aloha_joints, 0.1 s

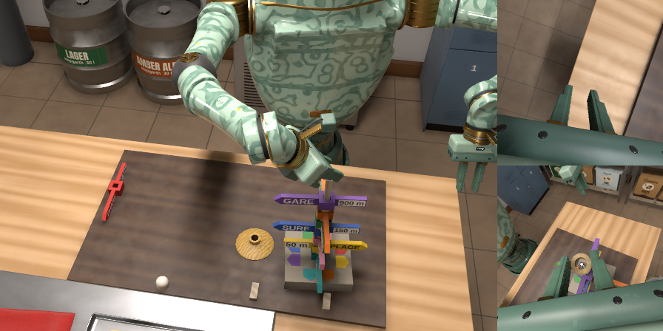R joints 108 21 -81 50 -86 116 66, 586 -82 1117, -26 65 -71, 93 37 0, 30. L joints 108 65 -107 122 94 -80 76, 492 280 916, 34 -5 -94, -14 -99 0, 24. Torso joints 271. Base. Camera 1270 -294 1890, -67 6 -74, 9 100 -1
[1.888, 1.131, -1.864, 2.136, 1.634, -1.391, 1.333, 0.22, 1.891, 0.375, -1.411, 0.881, -1.507, 2.030, 1.157, 0.27, 0.271, 0.000, 0.000, 0.000]

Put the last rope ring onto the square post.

[1.888, 1.131, -1.864, 2.136, 1.635, -1.391, 1.333, 0.22, 1.866, 0.386, -1.407, 0.906, -1.505, 2.002, 1.169, 0.21, 0.271, 0.000, 0.000, 0.000]
